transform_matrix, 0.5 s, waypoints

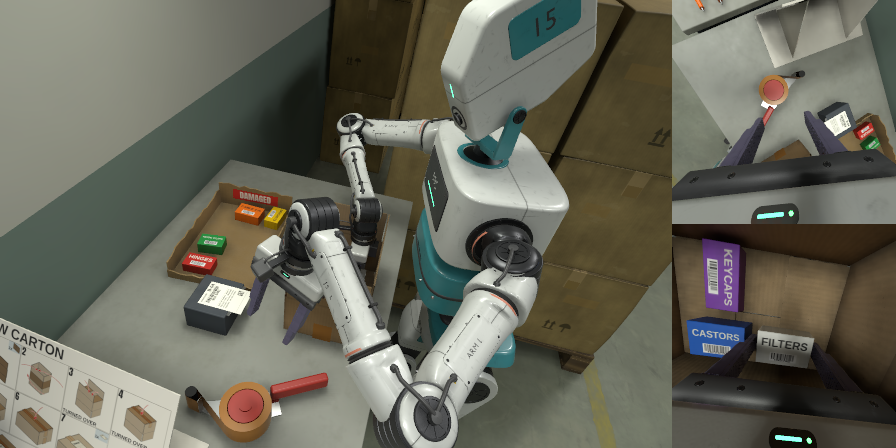R 266 -92 31, 0 0 -100, -17 -99 0, 99. L 445 269 278, 24 0 -97, 85 -49 21, 75. Base. Camera 366 755 911, -2 -78 -62, -99 -5 10
right matrix: 0.986 -0.169 0.001 0.266 -0.169 -0.986 0.004 -0.092 0.001 -0.004 -1.000 0.031; gripper: 0.099
left matrix: 0.474 0.848 0.237 0.445 0.873 -0.488 0.001 0.269 0.116 0.207 -0.971 0.278; gripper: 0.075
base: 0.000 0.000 0.000

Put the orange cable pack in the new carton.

right matrix: 0.986 -0.169 -0.001 0.269 -0.169 -0.986 0.003 -0.090 -0.002 -0.003 -1.000 0.074; gripper: 0.101
left matrix: 0.474 0.848 0.237 0.445 0.873 -0.488 0.001 0.269 0.117 0.207 -0.971 0.278
